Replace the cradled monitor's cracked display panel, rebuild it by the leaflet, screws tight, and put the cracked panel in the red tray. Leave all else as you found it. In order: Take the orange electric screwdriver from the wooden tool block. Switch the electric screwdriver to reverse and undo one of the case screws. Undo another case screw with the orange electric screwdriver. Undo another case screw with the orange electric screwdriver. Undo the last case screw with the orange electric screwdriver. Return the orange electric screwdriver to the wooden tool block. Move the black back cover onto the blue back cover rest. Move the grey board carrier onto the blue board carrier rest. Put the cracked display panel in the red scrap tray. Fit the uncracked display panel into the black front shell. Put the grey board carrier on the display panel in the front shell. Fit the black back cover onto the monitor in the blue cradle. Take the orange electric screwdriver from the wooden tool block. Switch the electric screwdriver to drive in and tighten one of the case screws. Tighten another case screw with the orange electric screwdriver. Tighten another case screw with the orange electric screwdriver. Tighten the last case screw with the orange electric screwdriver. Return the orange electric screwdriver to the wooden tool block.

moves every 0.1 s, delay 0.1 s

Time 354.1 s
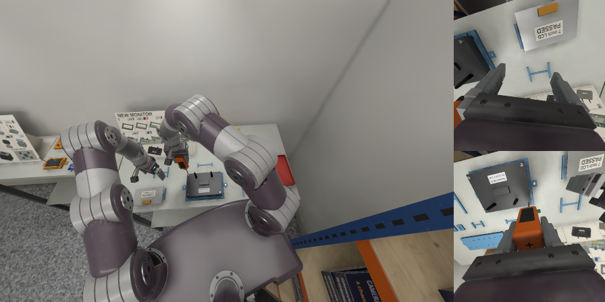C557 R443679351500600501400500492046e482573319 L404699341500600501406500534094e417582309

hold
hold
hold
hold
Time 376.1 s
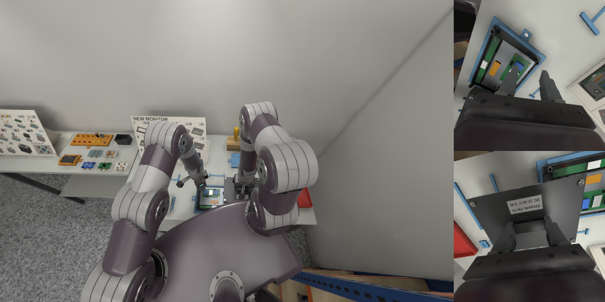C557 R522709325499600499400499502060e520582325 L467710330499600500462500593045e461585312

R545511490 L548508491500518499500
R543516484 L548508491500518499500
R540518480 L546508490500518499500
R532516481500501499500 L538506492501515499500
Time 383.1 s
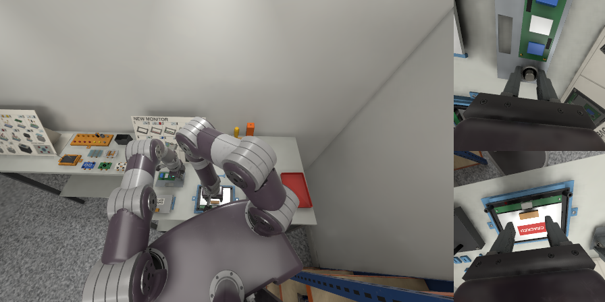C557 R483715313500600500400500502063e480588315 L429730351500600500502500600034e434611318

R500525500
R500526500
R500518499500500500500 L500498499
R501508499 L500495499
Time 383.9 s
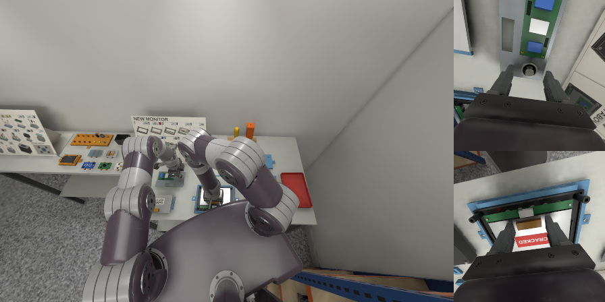C557 R483727313500600500400500502063e478600317 L429724352500600500502500600062e434607318

L500491499
hold
hold
hold
hold
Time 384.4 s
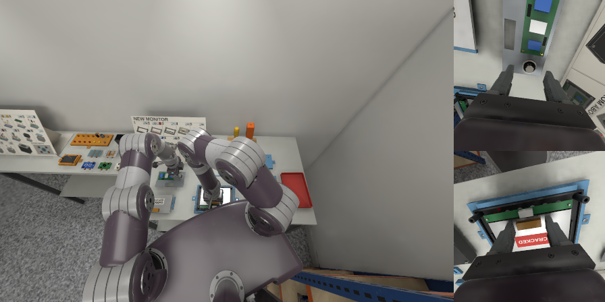C557 R483727313500600500400500502063e478600317 L429721352500600500502500600062e434603317

hold
L502499499
hold
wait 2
R500500499500500500460
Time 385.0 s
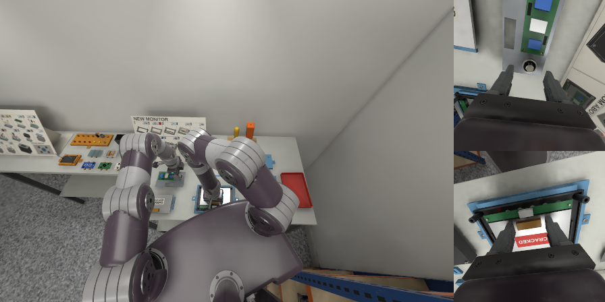C557 R483727313500600500400500502063e478600317 L430721351500600500502500600062e435603317

R500500499500500500460
R501499499500500500460
R501499499500500500490
R500498499500500500490 L499499497500498500500
R500497499500500500490 L497499493501494500500
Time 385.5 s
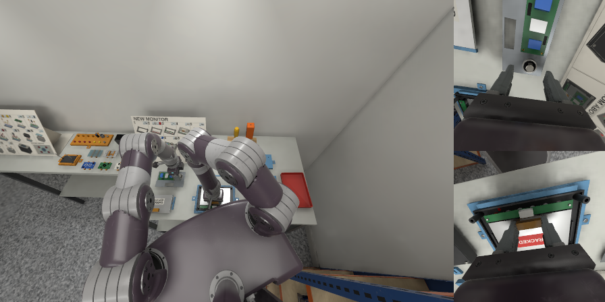C557 R483727313500600500400500502048e478600317 L430721352500600500502500600062e435603317

R501492499 L494499487501489500500
R501485499 L490498482500485500500
R500479499 L489498480500482500500
R500476499 L489498480500481501500
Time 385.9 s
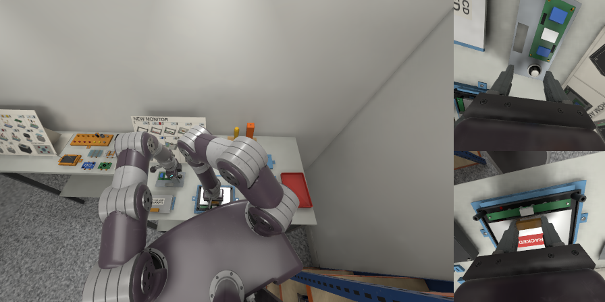C557 R483724313500600500400500502048e478597317 L427721347500600501487500599062e432601317

R504476501500501500500 L489498479499481501500
R509477504500503500500 L489498479499482500500
R519477509500508500500 L489498480500481500500
R531476514500513500500 L489498480500481500500
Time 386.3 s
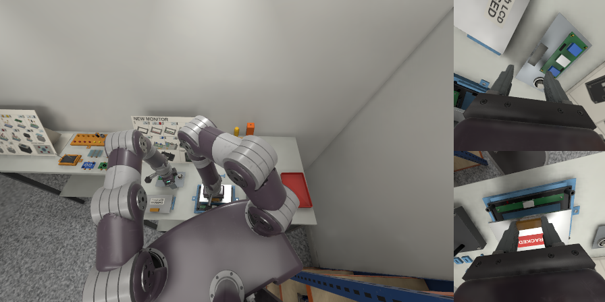C557 R485713314500600500400500504048e482586317 L422721338500600500460500591062e428598315

R539475517500515499500 L489498479500482500500
R541474519501516499500 L489497479500482500500
R541474519501517499500 L489498479500481500500
R542474518501517499500 L489498479500481500500
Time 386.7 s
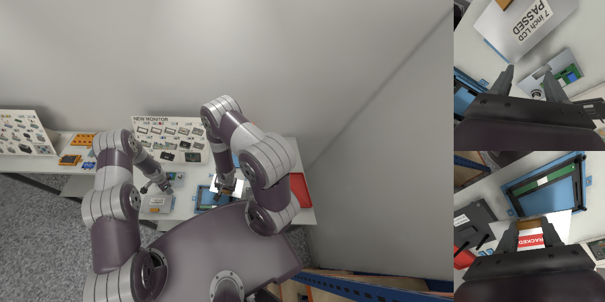C557 R500703321499600499403499525048e499576325 L417720329500600501436500576062e422595313

R542478516500517498500 L489498479499482500500
R543484514500518498500 L488498479500481500500
R542490512500518499500 L488499479500481500500
R542495509500518499500 L489499479500482500500
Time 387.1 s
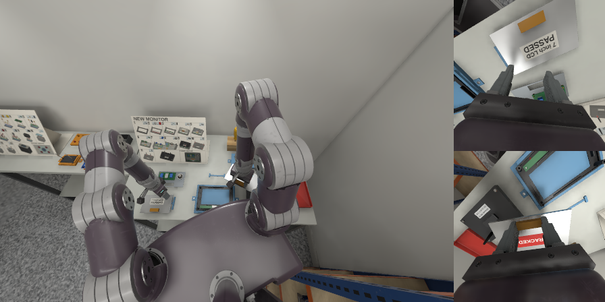C557 R518694329499600499413499550048e519566328 L412719321500600501416499555062e416593310

R543498508500518499500 L489498479500482500500
R544499508501519499500 L489498478500481500500
R544500507501519499500e538501504 L489498478500481500500e492499494
R544500508500518499500 L489499479500481500500
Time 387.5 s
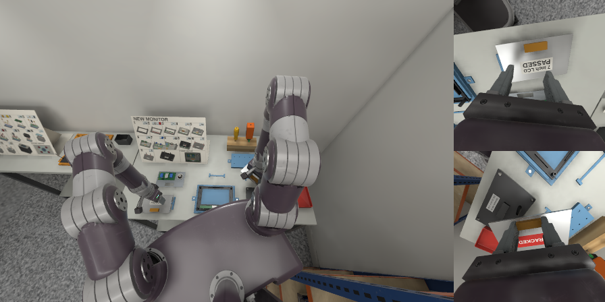C557 R537693333499600500430500571048e538565329 L407719312499600501404499529062e410592307

R543502507500518499500 L490499481500484499500
R542507505501518499500 L492499485500488499500
R542514502501518499500 L495499490500492500500
R542523500500517500500
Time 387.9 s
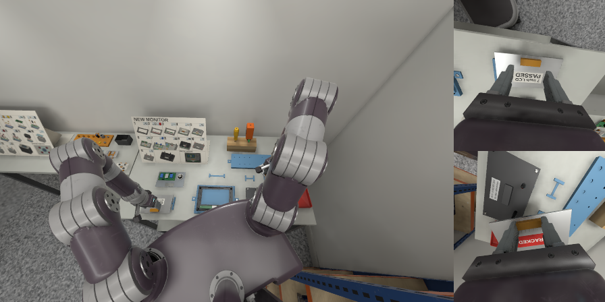C557 R556695335500600500452500588048e554568329 L402720304500600501400500505062e404593302

R542529498500517500500
R541532496501517500500
R539532495501516499500
R538533494501516499500
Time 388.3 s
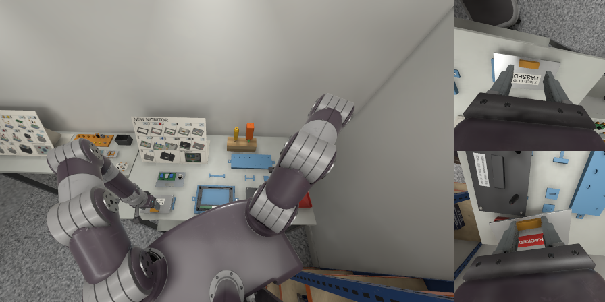C557 R574707335499600499476501597048e569581328 L402720304500600500400500502062e403593302

R534529494501515499500
R527522496501511499500
R517513497501507499500 L499499499
R507505498
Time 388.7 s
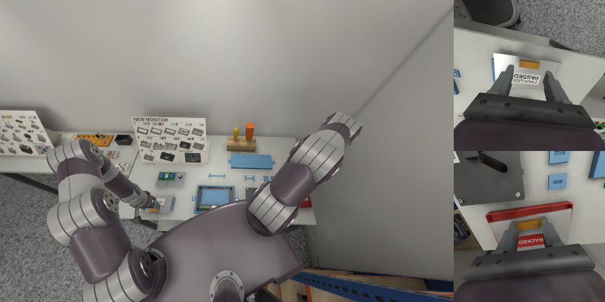C557 R588720333499600499496501600048e580594325 L402719304500600500400500502062e403593302

hold
R499499499
hold
hold
